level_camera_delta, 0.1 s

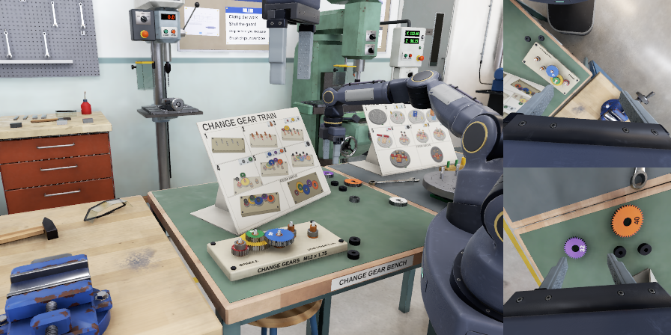R 292 372 1363, 0 100 -1, 27 -1 -96, 66. L 61 32 602, 0 100 0, -42 0 -91, 110. Base. Camera 449, 0 29 96, 100 -1 0

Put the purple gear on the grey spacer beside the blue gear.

R497520523501500500500 L500500500500500500500 B500500500
